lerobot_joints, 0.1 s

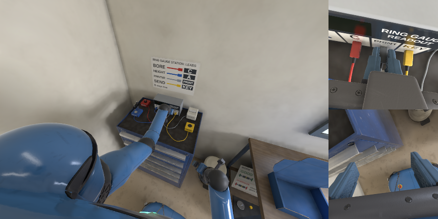R joints -27 -11 132 -2 -93 -140, 404 -60 70, 43 17 -88, -18 -95 -27, 94. L joints 8 36 59 4 -53 -6, 783 306 55, 67 4 -74, 6 -100 0, 15. Torso joints 796. Base. Camera 100 36 768, 66 32 -68, 44 -90 0
{"right_j1.pos": -27.0, "right_j2.pos": -11.2, "right_j3.pos": 131.7, "right_j4.pos": -2.5, "right_j5.pos": -93.0, "right_j6.pos": -140.0, "right_grip.pos": 100, "left_j1.pos": 8.3, "left_j2.pos": 35.9, "left_j3.pos": 59.2, "left_j4.pos": 3.9, "left_j5.pos": -53.3, "left_j6.pos": -5.8, "left_grip.pos": 16, "t1.pos": 796.3, "forward.pos": 0.0, "left.pos": 0.0, "turn_left.pos": 0.0}

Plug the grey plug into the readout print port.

{"right_j1.pos": -26.8, "right_j2.pos": -10.8, "right_j3.pos": 131.3, "right_j4.pos": -2.3, "right_j5.pos": -93.1, "right_j6.pos": -140.1, "right_grip.pos": 100, "left_j1.pos": 8.3, "left_j2.pos": 37.3, "left_j3.pos": 56.2, "left_j4.pos": 4.0, "left_j5.pos": -50.8, "left_j6.pos": -6.0, "left_grip.pos": 0, "t1.pos": 796.3, "forward.pos": 0.2, "left.pos": 0.0, "turn_left.pos": 0.0}
